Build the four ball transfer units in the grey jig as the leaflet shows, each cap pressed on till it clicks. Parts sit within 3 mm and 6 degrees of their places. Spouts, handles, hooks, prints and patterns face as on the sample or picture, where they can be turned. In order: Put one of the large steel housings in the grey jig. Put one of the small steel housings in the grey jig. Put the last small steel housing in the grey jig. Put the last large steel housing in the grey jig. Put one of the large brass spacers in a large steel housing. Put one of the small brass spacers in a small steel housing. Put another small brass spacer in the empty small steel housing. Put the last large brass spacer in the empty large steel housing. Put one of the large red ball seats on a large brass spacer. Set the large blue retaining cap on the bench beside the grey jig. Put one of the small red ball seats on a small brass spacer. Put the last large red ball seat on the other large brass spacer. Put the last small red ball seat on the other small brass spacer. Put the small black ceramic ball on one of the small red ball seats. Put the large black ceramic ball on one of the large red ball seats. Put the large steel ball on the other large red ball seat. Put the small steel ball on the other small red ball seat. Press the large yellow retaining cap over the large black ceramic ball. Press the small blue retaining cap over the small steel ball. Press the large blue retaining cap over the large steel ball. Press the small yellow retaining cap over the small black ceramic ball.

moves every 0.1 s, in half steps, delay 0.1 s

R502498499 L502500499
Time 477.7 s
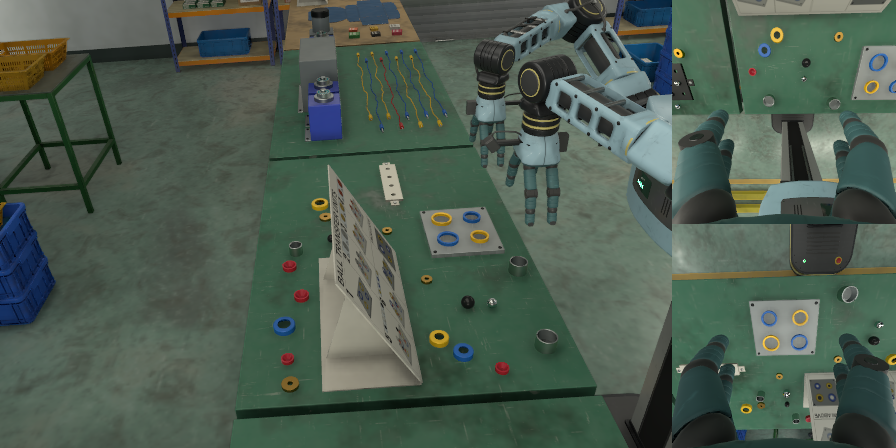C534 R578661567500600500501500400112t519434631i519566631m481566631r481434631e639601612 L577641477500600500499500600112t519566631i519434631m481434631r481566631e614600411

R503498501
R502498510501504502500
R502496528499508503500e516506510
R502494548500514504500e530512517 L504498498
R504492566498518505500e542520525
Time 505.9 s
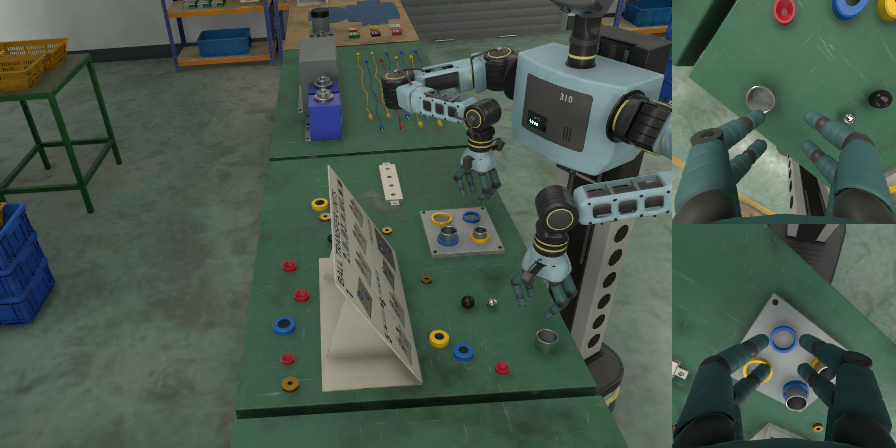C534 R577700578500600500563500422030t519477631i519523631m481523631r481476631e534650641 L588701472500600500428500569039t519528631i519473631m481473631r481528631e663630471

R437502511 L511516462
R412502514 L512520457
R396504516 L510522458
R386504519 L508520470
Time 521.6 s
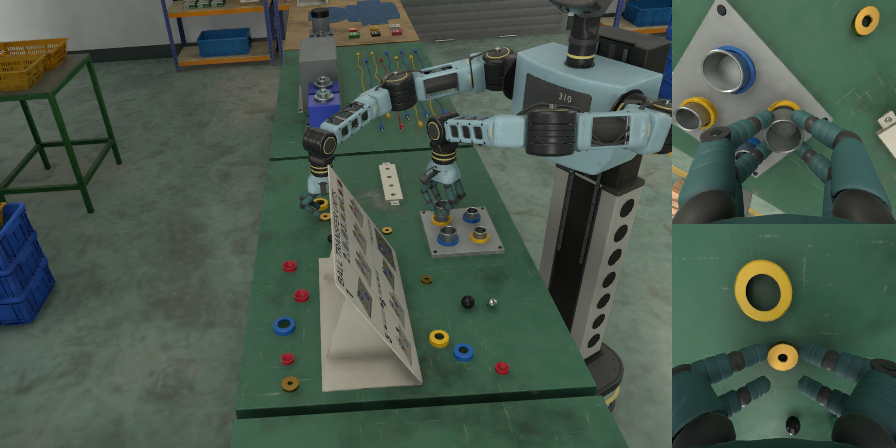C534 R478718591500600500600500503027t519479609i519521609m481521609r481479609e534652643 L555706576500600500427500568017t520515630i519482630m481482630r481518630e597629516

R501518497 L504510505t498489496i502522490m502524488r502475487
R502518499t500505500i500495500m500495500r500505500 L503514503i502521491m502523489r502476488
R502514499 L503518501t498489496i502520491m502523489r502476488
Rt500505500i500495500r500505500 L504518498i503520491m502522490r502477489
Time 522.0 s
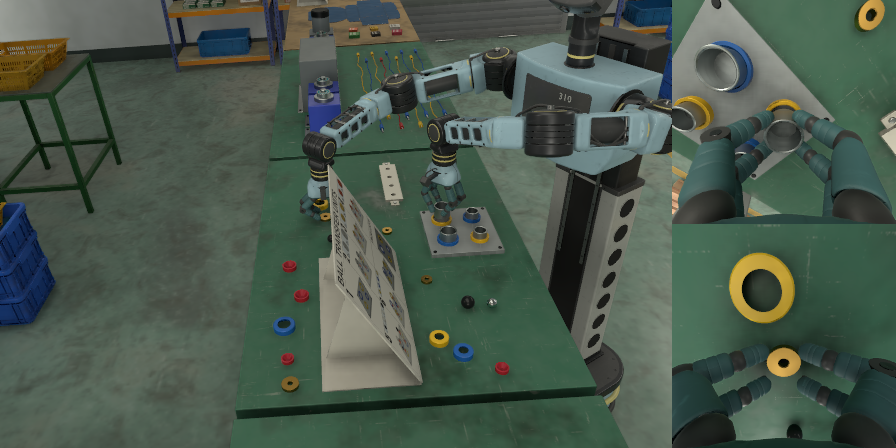C534 R478722591500600500600500503022t519481609i519519609m481519609r481481609e534653642 L555708577500600500427500568018t519516630i519482630m481481630r481518630e597629517

R504502500t500505500i500495500m500495500r500505500 L504516498t498490496i503519492m502522490r502477489
Rt500505500i500495500m500495500r500505500 L504512498i503519492m503522490r503477489
Rt500505500i500495500r500505500 L504510500i503519492m503521490r503478489
Rt500505500i500495500m500495500r500505500 L503506501i503519492m503521490r503478489
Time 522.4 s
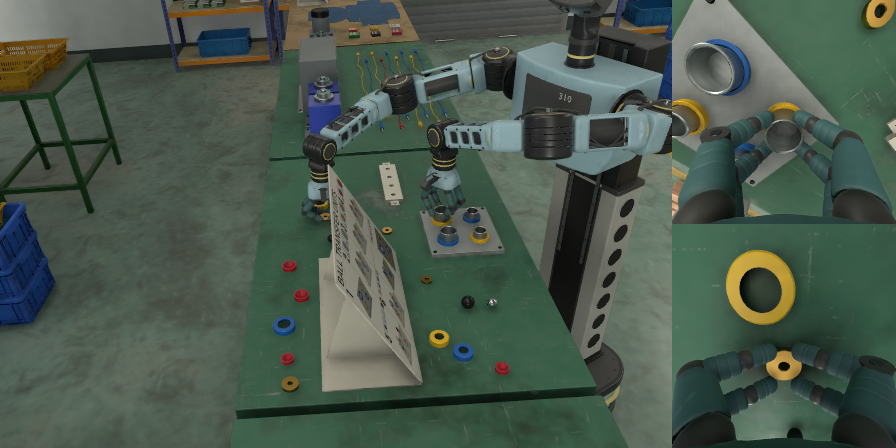C534 R478722591500600500600500503010t519487609i519514609m481513609r481487609e535654641 L555711577500600500427500568018t519516630i519482630m481481630r481518630e597631517

Rt500501500i500495500m500500501r500505500 Li503518493m503521491r503478490
Rt500500499i500494499r500505499 L504500500i503518493m503521491r503478490
Rm500500499r500506499 L504500500i503518493m503521491r503478490
Ri500493498 Li503518493m503521491r503478490
Rr500507498 Lt499490497i503518493m503521491r503478490
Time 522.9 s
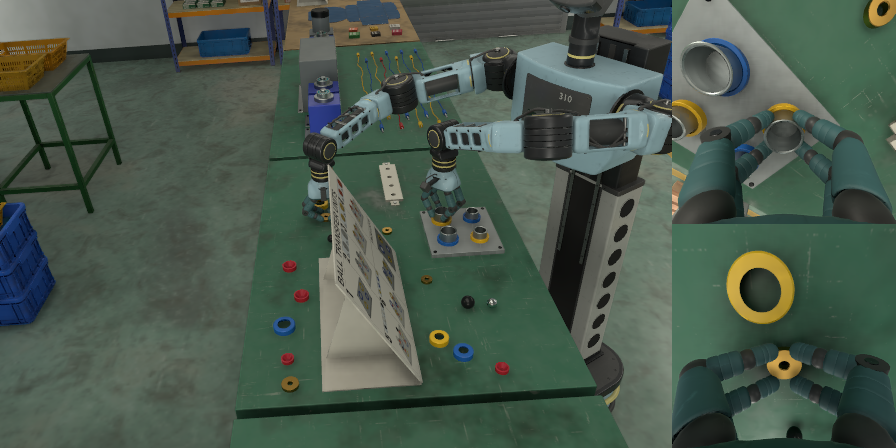C534 R478722591500600500600500503009t519488609i519513611m481513610r481488611e535654642 L555712577500600500427500568018t519516630i519482630m481481630r481518630e597631518

Li503518493m503520491r503479491
Ri500492498 Lt499497500i502511497m502513496r502485495
Rr500508498 Lt499513505i502493504m502494504r502506504
Ri500492497 Lt499531505i501472505m501471505r501531505
Ri500495496m500499499r500504496 Lt499539501i500456501m500462502r500541501
